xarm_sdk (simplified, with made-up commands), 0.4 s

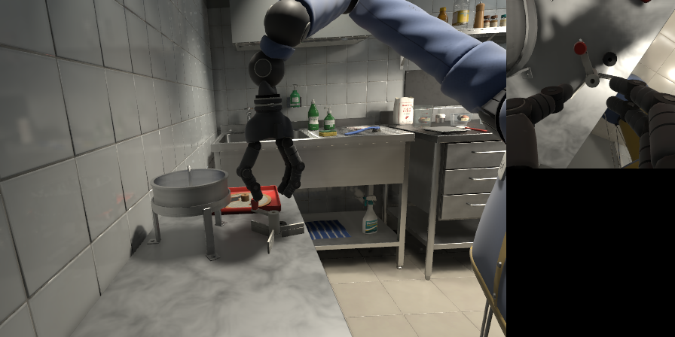R 578 -53 942, 0 0 -100, -68 -73 0, 48, tips 0 -36 176, 15 35 178, -15 34 178. Camera 345 583 1147, 39 -89 -22, -92 -39 -5
arm.set_servo_cartesian([578.3, -52.5, 942.4, -179.9, -0.2, -42.9])
arm.set_gripper_position(266)
arm.move_thumb(0.0, -35.6, 176.3)
arm.move_index(15.2, 34.8, 177.8)
arm.move_middle(-15.2, 34.2, 178.0)

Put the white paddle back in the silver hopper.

arm.set_servo_cartesian([579.3, -53.2, 903.5, -179.9, -0.1, -42.8])
arm.set_gripper_position(209)
arm.move_thumb(0.0, -30.2, 176.2)
arm.move_index(15.2, 29.8, 177.8)
arm.move_middle(-15.2, 28.1, 178.0)
